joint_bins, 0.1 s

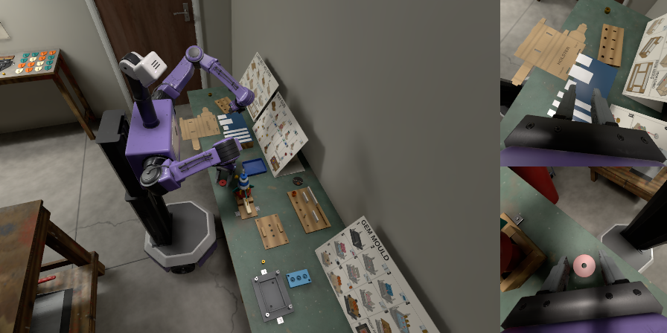R joints 110 -5 46 98 -26 -93 47, 326 -64 25, -30 -50 -81, -86 51 0, 56. L joints 130 43 48 108 -27 -132 32, 436 309 205, -23 51 -83, 91 41 0, 30. Torso joints 729. Base. Camera 296 -880 1171, 13 61 -78, 99 -16 4

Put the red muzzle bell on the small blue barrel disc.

128 128 128 128 128 128 128 43 128 128 128 128 128 128 128 83 128 128 128 128
